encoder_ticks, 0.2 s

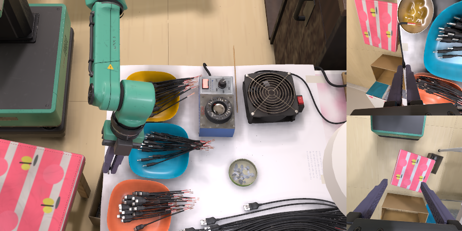R joints 115 6 -87 85 114 -97 82, 421 73 123, 0 0 -100, 0 100 0, 80. L joints -44 122 35 68 135 -70 -2, 535 423 48, 28 -30 -91, -2 95 -32, 7. Torso joints 327. Camera 925 549 1100, -44 1 -90, 1 100 1
3356,2113,1060,3021,3350,942,2981,80,1543,3435,2443,2825,3587,1249,2022,7,327

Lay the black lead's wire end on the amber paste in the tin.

3356,2114,1060,3021,3350,942,2981,80,1514,3444,2459,2794,3603,1233,2001,7,327
